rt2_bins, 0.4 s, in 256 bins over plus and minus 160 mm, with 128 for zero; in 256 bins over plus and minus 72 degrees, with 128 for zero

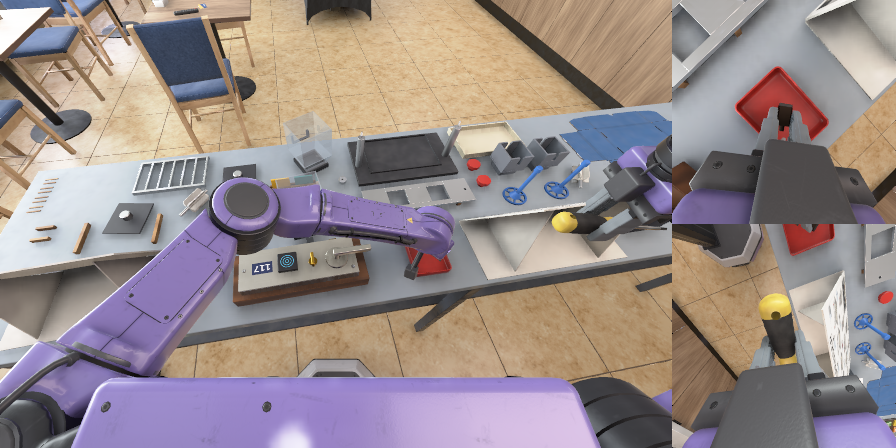R 351 -421 318, 0 -1 -100, 100 1 0, 31. L 449 -247 62, 33 -32 -89, -70 -71 0, 19. Base. Head 0 57. Camera 120 0 679, 54 0 -84, 0 -100 0

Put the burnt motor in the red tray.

0 128 128 128 128 128 128 255 127 129 114 128 128 128 255 128 128 128 128 128
